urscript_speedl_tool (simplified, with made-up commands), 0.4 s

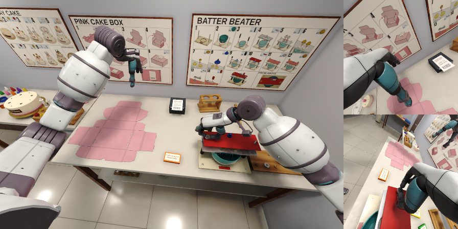R 179 564 379, 0 100 0, -93 0 36, 9, tips 24 36 134, 27 75 136, 8 55 81. L -199 400 665, 0 100 0, -12 0 -99, 119, tips 21 13 152, 30 -130 154, 6 -130 154. Base. Camera 748, 0 73 68, 100 0 0

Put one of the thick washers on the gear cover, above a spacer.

right: speedl(in_tool([0.000, 0.000, 0.008, 0.00, 0.00, 0.00]), a=5)
right: rq_move(255)
right: set_thumb([0.000, 0.000, 0.000])
right: set_index([0.000, 0.000, 0.000])
right: set_middle([0.000, 0.000, 0.000])
left: speedl(in_tool([0.000, 0.000, 0.000, 0.00, 0.00, 0.00]), a=5)
left: rq_move(0)
left: set_thumb([0.000, 0.000, 0.000])
left: set_index([0.000, 0.000, 0.000])
left: set_middle([0.000, 0.000, 0.000])
set_base([0.000, 0.000, 0.000])
